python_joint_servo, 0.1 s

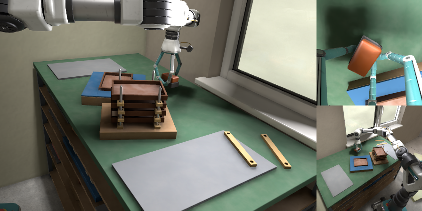R joints 58 96 -66 69 -82 80 27, 370 -727 850, 0 0 -100, -58 82 0, 38, tips 0 -40 199, 6 17 194, -6 17 194. Torso joints 296. Base. Camera -738 -484 1290, 88 -17 -44, -15 -99 8
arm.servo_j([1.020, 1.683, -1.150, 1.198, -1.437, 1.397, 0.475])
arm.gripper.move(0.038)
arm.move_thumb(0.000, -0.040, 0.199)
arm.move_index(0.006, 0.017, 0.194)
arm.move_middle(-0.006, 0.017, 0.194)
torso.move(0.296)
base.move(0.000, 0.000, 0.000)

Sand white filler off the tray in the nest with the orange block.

arm.servo_j([1.157, 1.695, -1.183, 1.222, -1.477, 1.478, 0.335])
arm.gripper.move(0.023)
arm.move_thumb(0.000, -0.004, 0.189)
arm.move_index(-0.004, -0.006, 0.187)
arm.move_middle(0.005, -0.006, 0.186)
